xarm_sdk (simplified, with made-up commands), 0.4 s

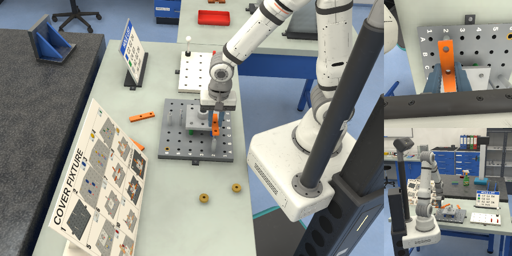R 246 286 978, 0 0 -100, 41 91 0, 22. Base. Camera -497 772 1816, 63 -34 -70, -44 -90 4
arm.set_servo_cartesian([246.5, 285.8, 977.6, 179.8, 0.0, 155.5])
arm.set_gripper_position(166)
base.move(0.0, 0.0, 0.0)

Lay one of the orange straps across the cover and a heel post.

arm.set_servo_cartesian([249.0, 281.2, 967.4, 179.8, 0.0, 152.5])
arm.set_gripper_position(88)
base.move(0.2, 0.0, 0.0)
